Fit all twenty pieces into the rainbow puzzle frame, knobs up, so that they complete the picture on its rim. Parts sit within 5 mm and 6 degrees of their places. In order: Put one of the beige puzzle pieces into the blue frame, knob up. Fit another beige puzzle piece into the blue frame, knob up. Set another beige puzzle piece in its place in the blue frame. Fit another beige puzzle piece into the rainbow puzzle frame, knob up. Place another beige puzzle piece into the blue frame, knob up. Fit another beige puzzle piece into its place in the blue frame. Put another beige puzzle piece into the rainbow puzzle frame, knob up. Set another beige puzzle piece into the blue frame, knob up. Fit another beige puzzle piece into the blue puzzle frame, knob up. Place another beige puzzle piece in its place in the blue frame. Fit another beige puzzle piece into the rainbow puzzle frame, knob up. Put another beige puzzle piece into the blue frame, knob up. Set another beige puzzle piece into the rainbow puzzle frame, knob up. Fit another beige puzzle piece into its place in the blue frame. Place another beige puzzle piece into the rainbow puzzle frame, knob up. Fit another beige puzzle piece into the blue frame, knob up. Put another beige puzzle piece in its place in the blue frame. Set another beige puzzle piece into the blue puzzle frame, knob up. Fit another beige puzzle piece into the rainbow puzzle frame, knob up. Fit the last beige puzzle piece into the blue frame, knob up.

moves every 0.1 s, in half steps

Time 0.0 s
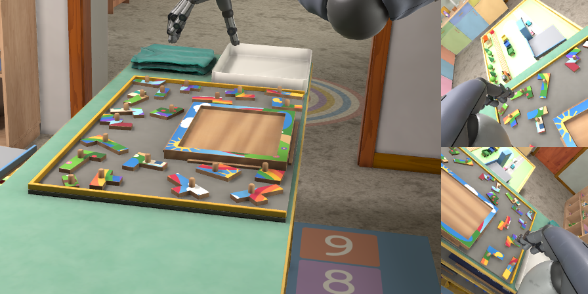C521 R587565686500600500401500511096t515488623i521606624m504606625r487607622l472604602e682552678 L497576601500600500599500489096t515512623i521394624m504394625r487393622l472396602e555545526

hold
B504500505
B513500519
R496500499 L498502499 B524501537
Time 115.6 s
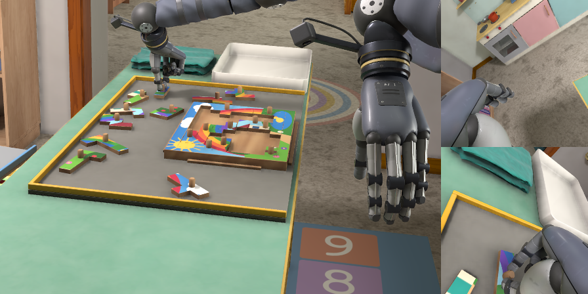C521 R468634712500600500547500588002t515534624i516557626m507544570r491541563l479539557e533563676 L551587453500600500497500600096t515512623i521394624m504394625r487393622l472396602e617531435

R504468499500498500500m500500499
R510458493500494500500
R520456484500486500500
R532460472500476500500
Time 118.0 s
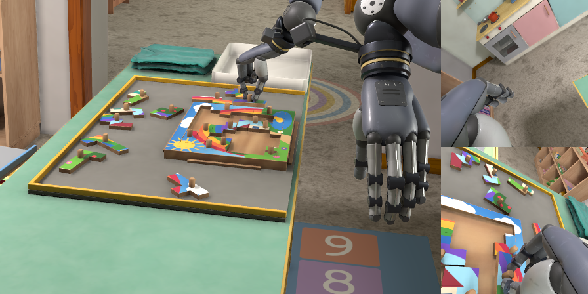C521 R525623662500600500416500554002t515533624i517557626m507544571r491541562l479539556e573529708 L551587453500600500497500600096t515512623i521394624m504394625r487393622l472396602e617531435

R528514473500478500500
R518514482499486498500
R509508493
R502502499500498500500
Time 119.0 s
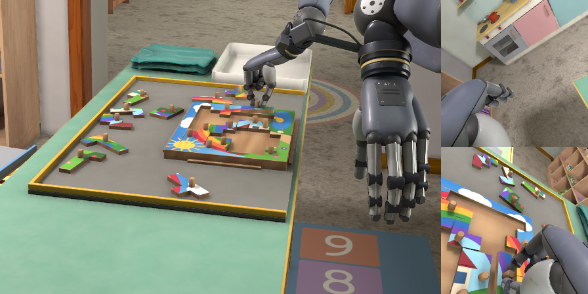C521 R528626659499600500411499546002t515533624i517557626m507544571r491541562l479539556e573530708 L551587453500600500497500600096t515512623i521394624m504394625r487393622l472396602e617531435

R502512499505500509500
R499512498505502509500
R500512500
R502512499
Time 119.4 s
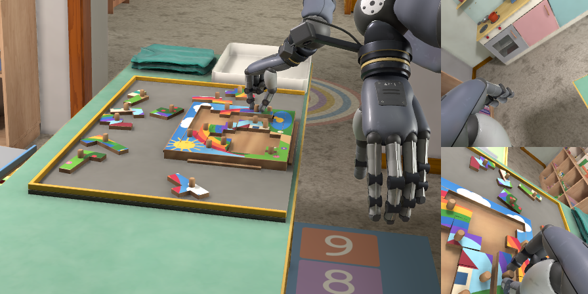C521 R528629659493600503412493547002t515533624i517557626m507544571r491541562l479539556e572535708 L551587453500600500497500600096t515512623i521394624m504394625r487393622l472396602e617531435

R500512500
R500512500
R500510500
R500510500
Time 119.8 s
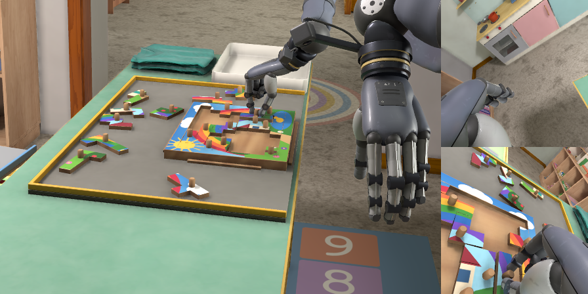C521 R528631659493600504412493547002t515533624i517557626m507544571r491541562l479539556e572537708 L551587453500600500497500600096t515512623i521394624m504394625r487393622l472396602e617531435

R501508498
R503506497
R501504498
hold
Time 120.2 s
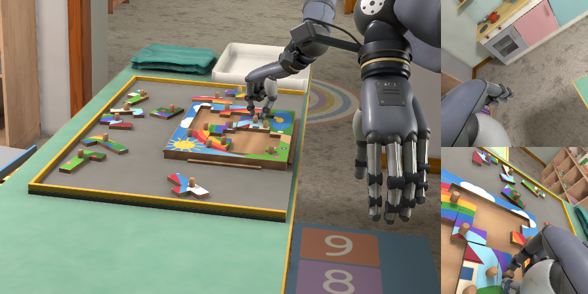C521 R528633658494600504412493547002t515533624i517557626m507544571r491541562l479539556e571539708 L551587453500600500497500600096t515512623i521394624m504394625r487393622l472396602e617531435

hold
R500500500
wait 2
R500502500t500501500i500498499
Rt499500500i500499500
Rt500498500i500502500
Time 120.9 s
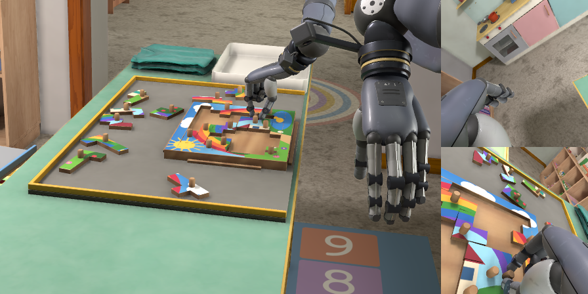C521 R528633658493600504412493547003t515533624i516557626m507544571r491541562l479539556e571539707 L551587453500600500497500600096t515512623i521394624m504394625r487393622l472396602e617531435

R500498500t500497500i500503500
R500488500t501496500i500504500
R500478500t500492500i499511500m500500501r500500501l500500501
R494470500i499510499m500500502r500500502l500500502
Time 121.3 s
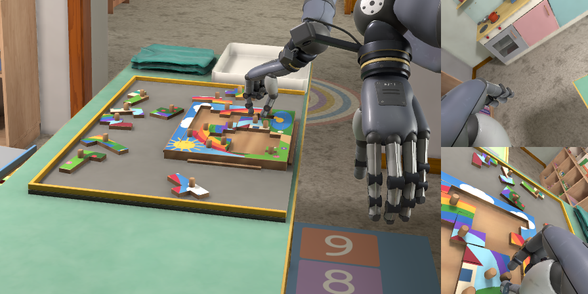C521 R528631658493600503412493546010t515528624i516562626m507544571r491541562l479539557e572537708 L551587453500600500497500600096t515512623i521394624m504394625r487393622l472396602e617531435

R481466499500502500500t500497500
R455474496500508500500m500500502r499500502l500500502
R432484497499514498500
R411492494499518498500r500499501
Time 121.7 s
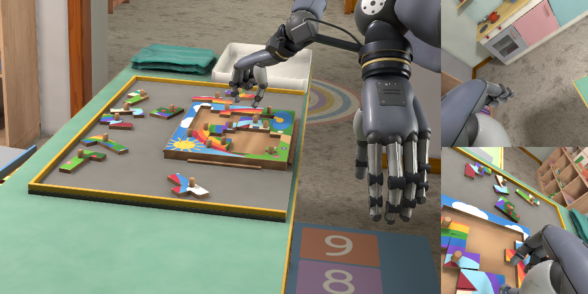C521 R519625658494600504415493552017t515525624i516569625m507544573r490541565l479539559e570538707 L551587453500600500497500600096t515512623i521394624m504394625r487393622l472396602e617531435

R398498494499518498500m499500501r500499501
R394500493498520499500e455560473
R394500493498520499500i500499500m500500501
R394498493499520498500
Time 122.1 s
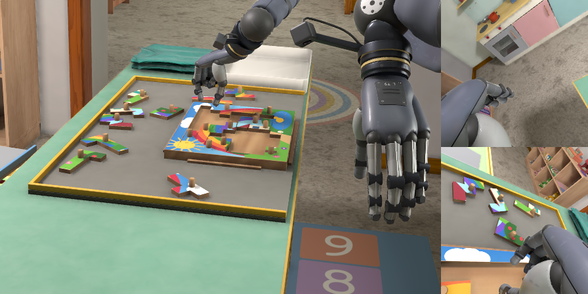C521 R496625656496600503423496564017t515525624i516569625m506543574r490540566l479539559e561551702 L551587453500600500497500600096t515512623i521394624m504394625r487393622l472396602e617531435

R394500495499520498500
R394500495498520499500
R396500494498520501500
R394502493498520501500e434534438
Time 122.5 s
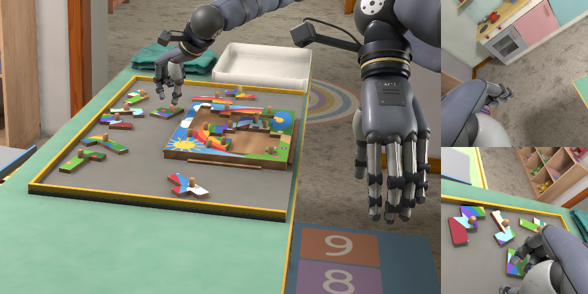C521 R473625655499600501434498575016t515525624i516569625m506543574r490540566l479539559e548562691 L551587453500600500497500600096t515512623i521394624m504394625r487393622l472396602e617531435

R396506492498520501500
R403514495500518500500
R413522496500516500500
R437522497500512500500
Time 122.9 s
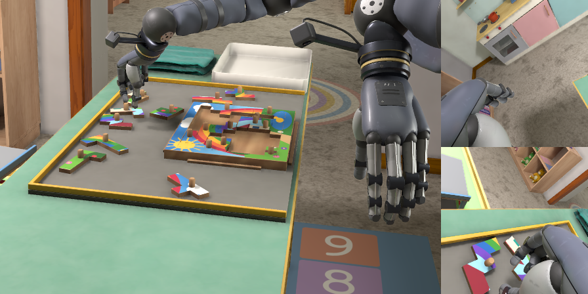C521 R452628653501600500445500583016t515525624i516569625m506543574r490540566l479539559e534568675 L551587453500600500497500600096t515512623i521394624m504394625r487393622l472396602e617531435

R463516500501506502500
R484510503
R496504501501502502500
hold
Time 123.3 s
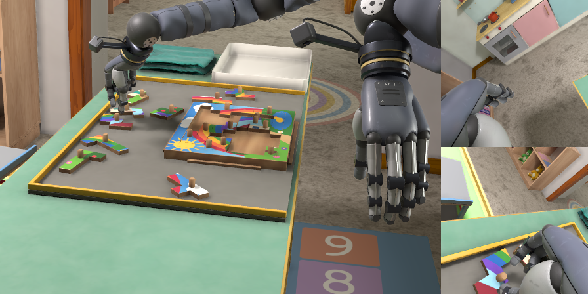C521 R447630653500600500447500585016t515525624i516569625m506543574r490540566l479539559e531569669 L551587453500600500497500600096t515512623i521394624m504394625r487393622l472396602e617531435

hold
R498512501t500504500i500497500
R499524502i500496500
R500526500t500504500
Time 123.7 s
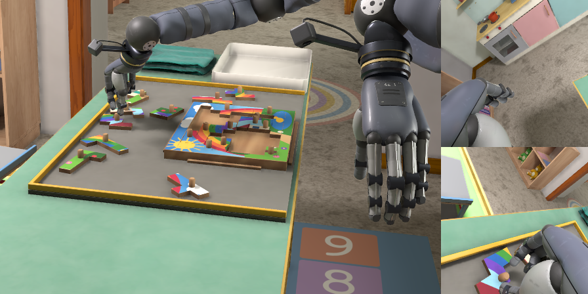C521 R446633653500600500448500585012t515528624i516567625m507543574r490540566l479539559e531570668 L551587453500600500497500600096t515512623i521394624m504394625r487393622l472396602e617531435

R502520499t500504500i500496500
R502512499t500504500i500496500
Ri500496500
Rt500504500i500495500
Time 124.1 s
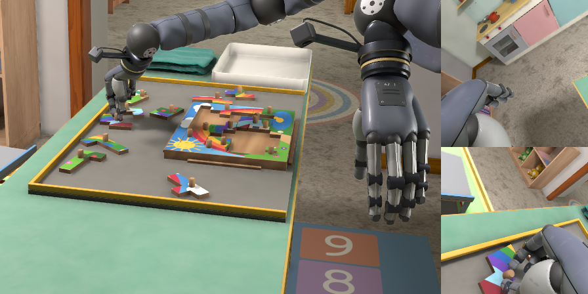C521 R446636653500600500448500585006t516532624i516562625m506543574r490540566l479539559e531571667 L551587453500600500497500600096t515512623i521394624m504394625r487393622l472396602e617531435

Rt499504500i500495500
Ri500495500
Rt499500500i500499500
R500498500t501503499i501496499m500500498r500500499l500500499
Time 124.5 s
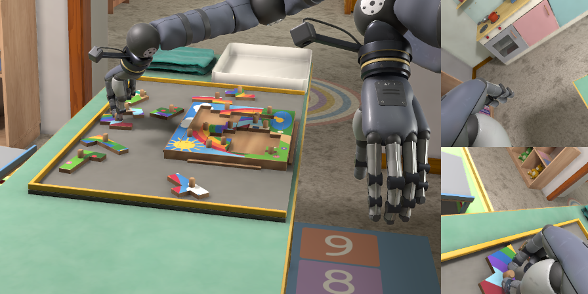C521 R446636653500600500448500585002t515534625i516559626m506543574r490540566l479539559e531571667 L551587453500600500497500600096t515512623i521394624m504394625r487393622l472396602e617531435

R500490500i501497499m500500497r500501498l500500498
R500480500t501505499i501496499m500500497r500500497
R504466499500496500500t500504499i500496499m500500498r500501498l501500498e501482518
R512458497500492500500
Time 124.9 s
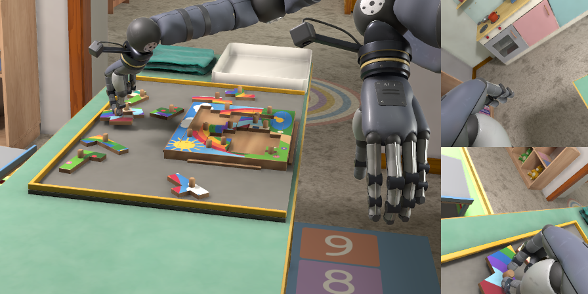C521 R447631653500600500447500585001t515535624i516558626m507544571r490540563l478539557e531569669 L551587453500600500497500600096t515512623i521394624m504394625r487393622l472396602e617531435

R525456493500484500500m500500499
R538460489500476500500
R551474488498470501500t500503499
R556488484498464501500
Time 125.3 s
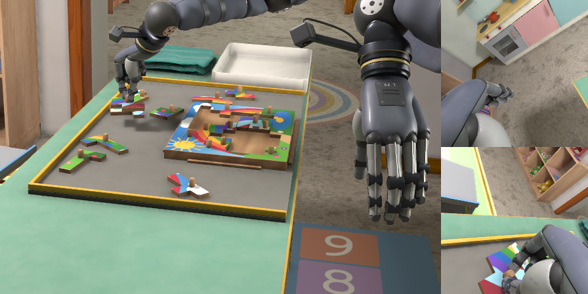C521 R454623651499600500434499575001t515535624i516558626m507544571r490541563l479539557e537565680 L551587453500600500497500600096t515512623i521394624m504394625r487393622l472396602e617531435

R560496483500462500500
R560498483500462500500
R560500483498462499500
R558500483498462499500
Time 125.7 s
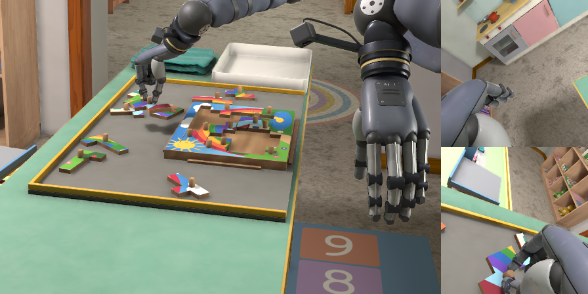C521 R468623647499600499415499552002t515534624i516558626m507544571r490541563l479539557e547561690 L551587453500600500497500600096t515512623i521394624m504394625r487393622l472396602e617531435

R558500483498462501500
R560500483498462501500
R560500483498462501500i500497499
R558500483498462499500
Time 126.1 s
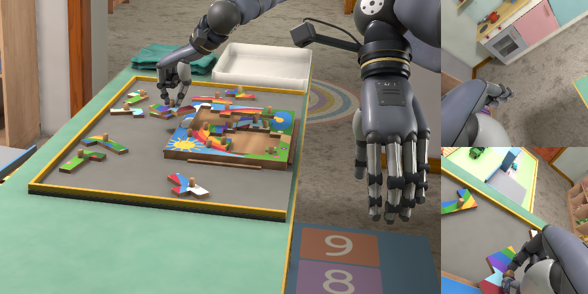C521 R480623643499600498403499526002t515534624i516558626m507544571r490541563l479539557e556554698 L551587453500600500497500600096t515512623i521394624m504394625r487393622l472396602e617531435

R558500483499462498500
R560500483500462500500
R560500483498462501500
R558500483498464499500
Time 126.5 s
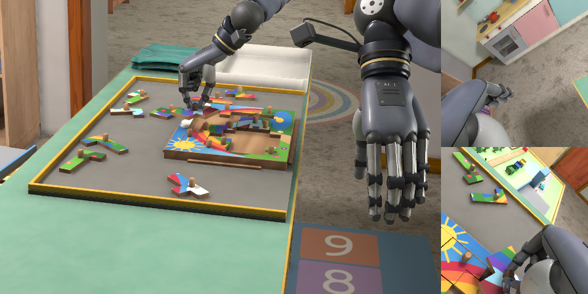C521 R493623640499600498400499497002t515534624i516558626m507544571r490541563l479539557e563546704 L551587453500600500497500600096t515512623i521394624m504394625r487393622l472396602e617531435

R558500483498464499500
R558502483498462499500
R556506484499464498500
R550512486500468500500
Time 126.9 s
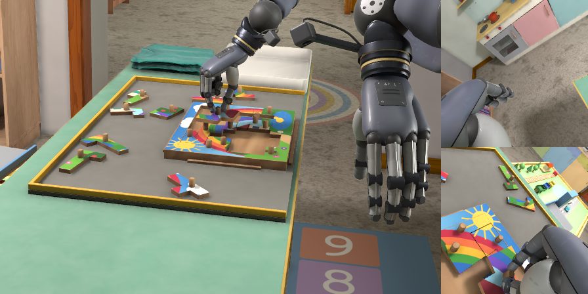C521 R506623636501600497405500469002t515534624i516558626m507544571r490541563l479539557e568539706 L551587453500600500497500600096t515512623i521394624m504394625r487393622l472396602e617531435

R535512490498478501500
R519512494499488498500
R508508498499494498500
hold
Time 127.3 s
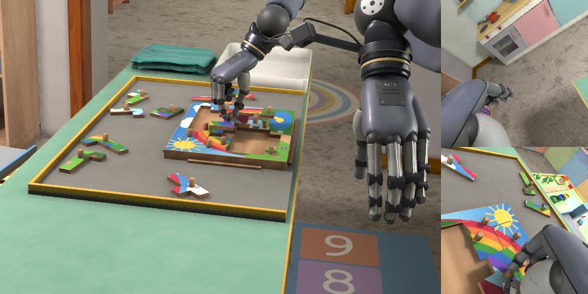C521 R511626634501600497409500458002t515534624i516558626m507544571r490541563l479539557e569538707 L551587453500600500497500600096t515512623i521394624m504394625r487393622l472396602e617531435

hold
hold
R500508500495496504500
R500516500493494506500
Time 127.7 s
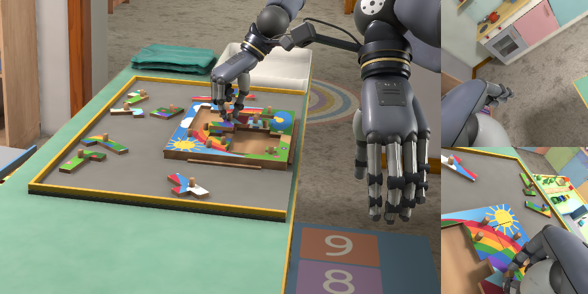C521 R511626634501600495410498457002t515534624i516558626m507544571r490541563l479539557e569538707 L551587453500600500497500600096t515512623i521394624m504394625r487393622l472396602e617531435

R502518501495496504500
R502514499
R500512500
R500512500
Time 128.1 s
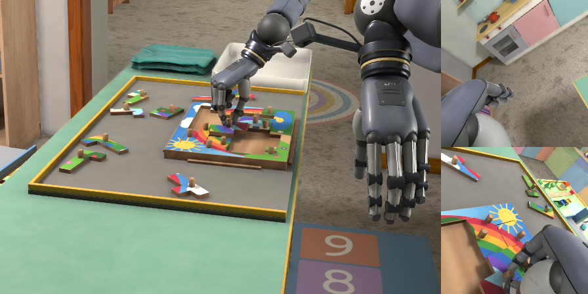C521 R511630634499600493411496455002t515534624i516558626m507544571r490541563l479539557e569539707 L551587453500600500497500600096t515512623i521394624m504394625r487393622l472396602e617531435

R500510500
R500510500
R499508502
R497506505
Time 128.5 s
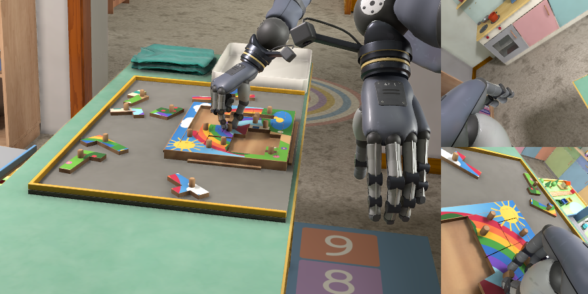C521 R511632634499600493411496456002t515534624i516558626m507544571r490541563l479539557e568541706 L551587453500600500497500600096t515512623i521394624m504394625r487393622l472396602e617531435

R497504503
hold
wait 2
R500502500t500501500i500498500
Rt500501500i500499500
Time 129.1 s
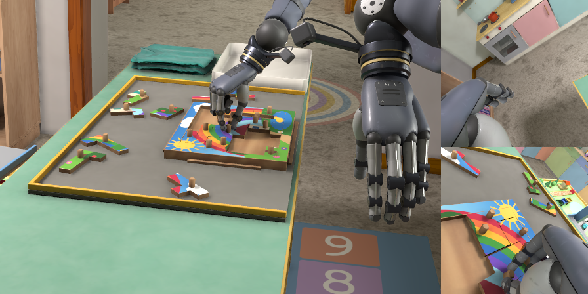C521 R511633635499600493411496455002t515534624i516558626m507544571r490541563l479539557e568541706 L551587453500600500497500600096t515512623i521394624m504394625r487393622l472396602e617531435

Rt500498500i500501500
R500498500t500497500i500503500
R500490500t500496500i499504500
R498480501t500492500i499509500m500500501r500500501l500500501
R493470498500496500500i499509500m500500502r500500502l500500502
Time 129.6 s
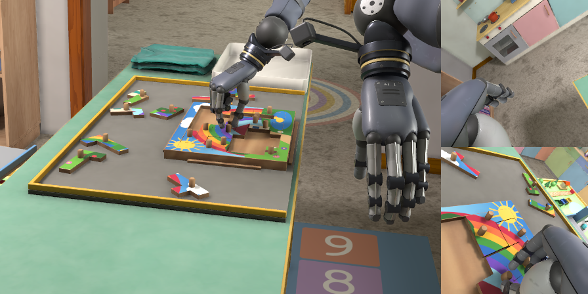C521 R511631635499600493411496455009t515529625i515563626m507544571r490541563l479539557e569540707 L551587453500600500497500600096t515512623i521394624m504394625r487393622l472396602e617531435

R484466496500494500500
R460474491502486499500m500500502r500500502l500500502
R435484485504478499500i500500499r500499501
R415494481502472499500m500500502r500499501e455536480
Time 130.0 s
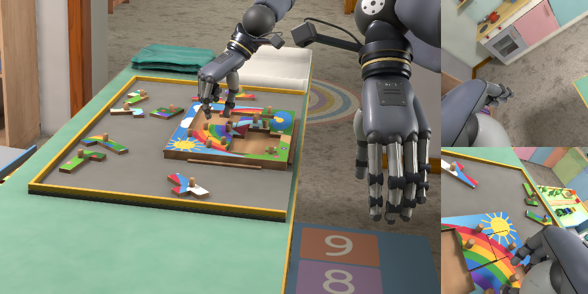C521 R503625633500600494416497446017t515525624i515569626m507544573r490541565l479539559e566541706 L551587453500600500497500600096t515512623i521394624m504394625r487393622l472396602e617531435

R404498478502468499500
R399498475502466501500
R401500474502464501500
R401500474502464501500
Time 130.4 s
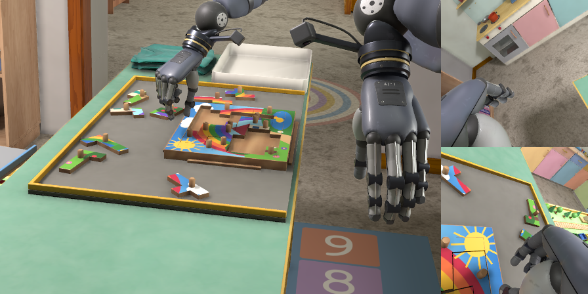C521 R481625628501600496431498427017t515525624i515568625m507544575r490540566l479539559e552550698 L551587453500600500497500600096t515512623i521394624m504394625r487393622l472396602e617531435

R401498474503464503500
R400502477503466503500
R400506477503466503500
R407514479503468503500
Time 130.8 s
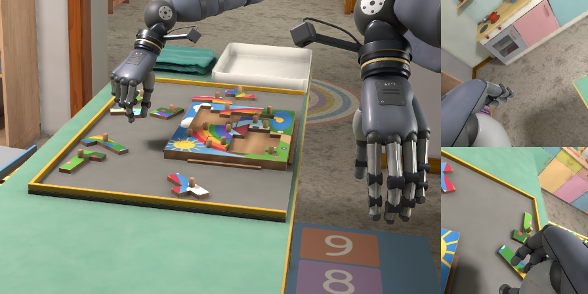C521 R459625622501600498453499412017t515525624i515568625m507544575r490540566l479539559e535559681 L551587453500600500497500600096t515512623i521394624m504394625r487393622l472396602e617531435

R418522482503472503500
R440524488503480503500
R465518493502488501500
R484510501502494501500
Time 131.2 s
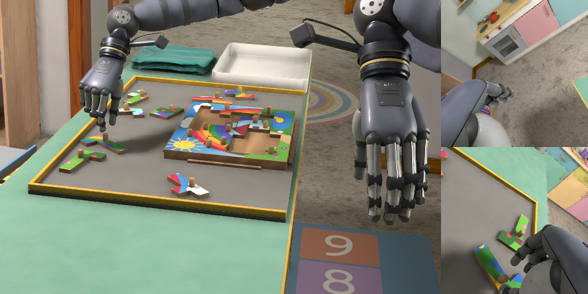C521 R445630619500600499468499405017t515525624i515568625m507544575r490540566l479539559e524563663 L551587453500600500497500600096t515512623i521394624m504394625r487393622l472396602e617531435

hold
hold
hold
R500500500
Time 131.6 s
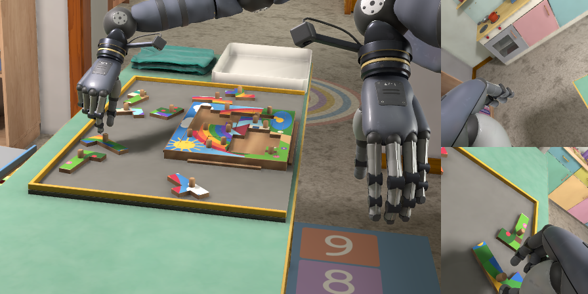C521 R445630619500600500469500405017t515525624i515568625m507544575r490540566l479539559e523563662 L551587453500600500497500600096t515512623i521394624m504394625r487393622l472396602e617531435

hold
R500506500t500505500i500496500
R500518500
R500526500t500505500i500496500
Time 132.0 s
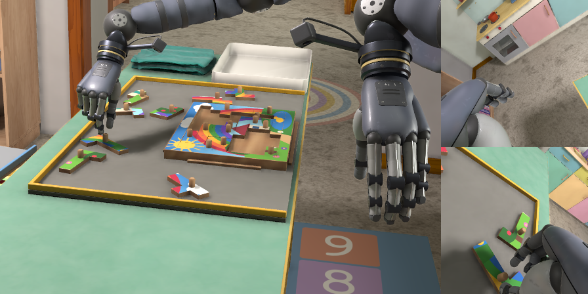C521 R445632619500600500469500405012t515528624i515566625m507544575r490540566l479539559e523563661 L551587453500600500497500600096t515512623i521394624m504394625r487393622l472396602e617531435

R500526500t500505500i500496500
R502518499t500504500i501496500
Rt500504500i501496500
Rt500504500i501496500
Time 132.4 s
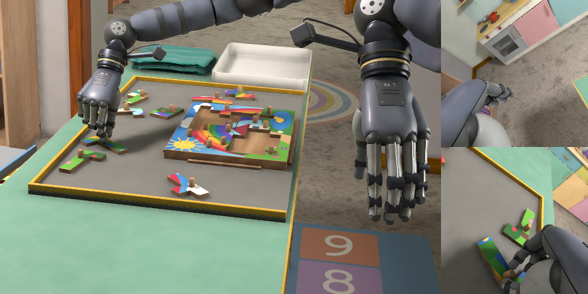C521 R445636619500600500469500405005t515533624i516561625m507544575r490540566l479539559e523565659 L551587453500600500497500600096t515512623i521394624m504394625r487393622l472396602e617531435

Rt500504500i500496500
Rt500505500i500496500
Rt500502499i500498499
Rt500504498i500497498m500500497r500501498l500500498
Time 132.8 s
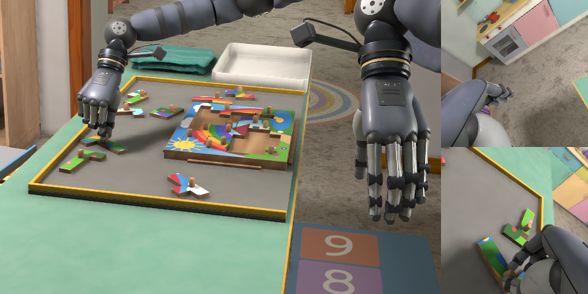C521 R445636619500600500469500405002t515535625i516559625m507544574r490540566l479539559e523565659 L551587453500600500497500600096t515512623i521394624m504394625r487393622l472396602e617531435

R500496500t500503499i500497499r500500497
R500486500t500505499i501496499m500500497r500500497l501500497
R502472501t500504499m500500498r500500498
R510460505500498500500e506478534
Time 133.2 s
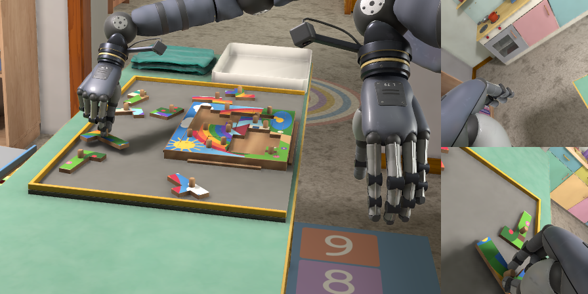C521 R445632619500600500469500405001t515536624i516559625m507544571r490540562l479539556e523564661 L551587453500600500497500600096t515512623i521394624m504394625r487393622l472396602e617531435

R525456516500494500500
R546456528500490500500
R565466539498484499500
R580478548498480499500
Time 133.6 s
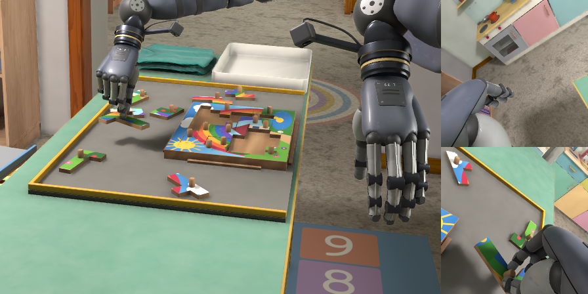C521 R456623626499600500478500402001t515536624i516559625m507544571r490540562l479539556e529560675 L551587453500600500497500600096t515512623i521394624m504394625r487393622l472396602e617531435

R588492552499478498500
R588498554499478498500
R588500554499480498500e559476562
R588500554499480498500e556468557
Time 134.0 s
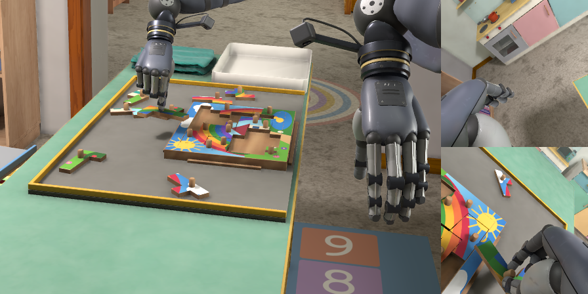C521 R476623638500600500494500400001t515536624i516559625m507544571r490540562l479539556e543556690 L551587453500600500497500600096t515512623i521394624m504394625r487393622l472396602e617531435

R588500554499478498500
R590500553499478498500
R588500552499478498500
R588502552499478498500i500497500l500500501
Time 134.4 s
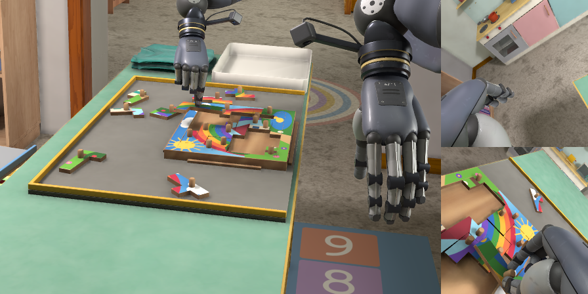C521 R496623649500600500510500401001t515536624i516559625m507544571r490540562l479539556e555548700 L551587453500600500497500600096t515512623i521394624m504394625r487393622l472396602e617531435

R588500552499478498500t501503500
R588500554499480498500
R583504551500480500500i500496499
R578510546500480500500
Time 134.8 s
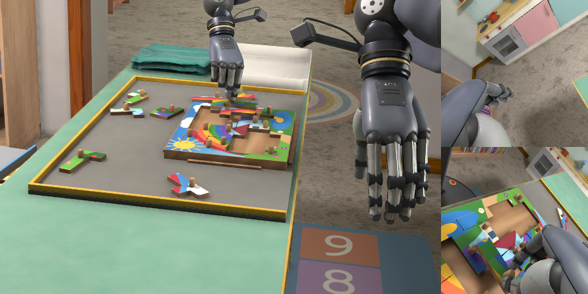C521 R514623661500600500526500403001t515535625i516559626m507544570r490540562l479539557e567537706 L551587453500600500497500600096t515512623i521394624m504394625r487393622l472396602e617531435

R563512538499484498500
R543514525501490498500
R521510515
R508504506
